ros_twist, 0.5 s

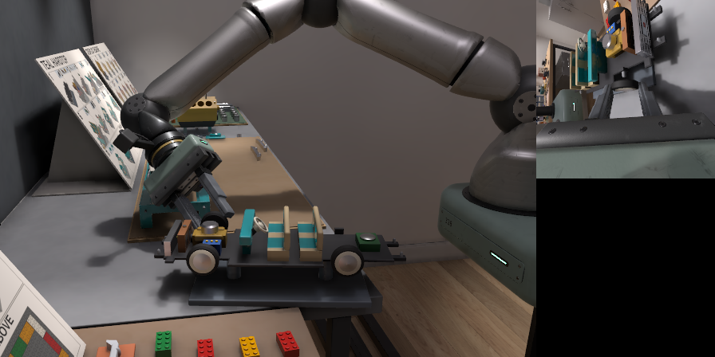R 544 35 58, -43 71 -56, 69 -14 -71, 37. Base. Camera 581 687 323, -17 -94 -30, -98 17 0

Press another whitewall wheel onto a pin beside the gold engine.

twist: {linear: {x: 0.004, y: 0.021, z: 0.000}, angular: {x: 0.00, y: 0.00, z: 0.00}}
gripper: {position: 0.000}
cmd_vel: {linear: {x: 0.000, y: 0.000}, angular: {z: 0.000}}
